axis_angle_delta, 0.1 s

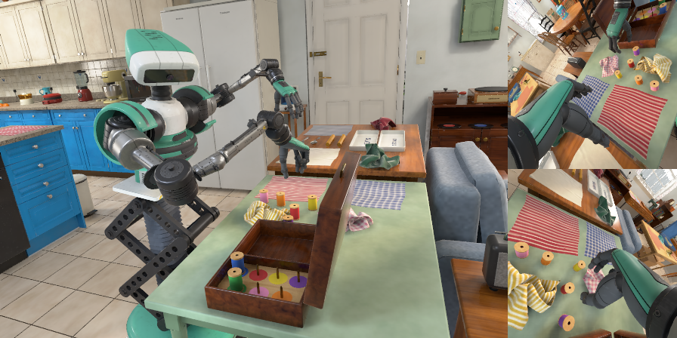R 509 24 172, 0 -1 -100, 43 90 0, 52, tips 15 13 124, 24 80 126, 6 80 125, -10 40 66, -21 39 59. L 399 336 304, 0 0 -100, -82 57 0, 96, tips 15 12 123, 21 -106 124, 4 -106 125, -13 -107 122, -28 -104 102. Base. Camera 815 -1042 564, -37 87 -32, 93 36 -9

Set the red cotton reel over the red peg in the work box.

right position: -0.1 0.0 -3.7; gripper: 5.2; thumb: 0.0 0.0 0.0; index: 0.0 0.0 0.0; ring: 0.0 0.0 0.0; little: 0.0 0.0 0.0
left position: 0.0 0.0 0.0
base: 0.0 0.0 0.0
